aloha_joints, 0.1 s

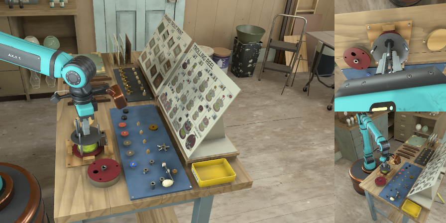R joints 48 -4 105 0 79 -36, 428 -412 91, 0 0 -100, 21 98 0, 13. Camera 113 -1252 742, 53 65 -54, 80 -60 6
[0.844, -0.070, 1.835, 0.001, 1.377, -0.631, 0.12]

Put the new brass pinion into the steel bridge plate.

[0.843, -0.071, 1.835, 0.001, 1.380, -0.631, 0.23]
